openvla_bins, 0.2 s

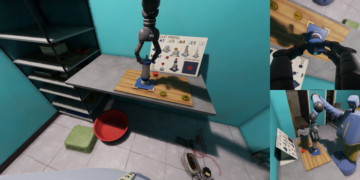R 74 -186 594, 2 74 68, -100 3 0, 49, tips 0 -36 176, 15 36 177, -15 36 178. Base. Camera 472, 0 -74 -68

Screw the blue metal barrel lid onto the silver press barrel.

127 128 127 128 178 173 56 128 128 128 128 128 128 128 128 128 128 128 128
